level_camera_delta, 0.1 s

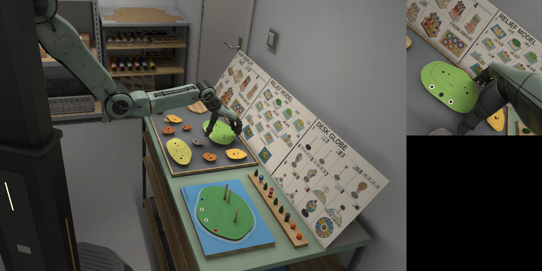R 150 827 1347, -3 100 6, 90 1 44, 115, tips 19 -13 147, 27 125 149, 5 126 150, -16 127 146. Base. Camera 904, 5 54 84, 100 -8 0

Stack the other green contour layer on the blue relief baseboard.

R500497544501498499499t500500500i500500500m500500500r500500499 B500500500
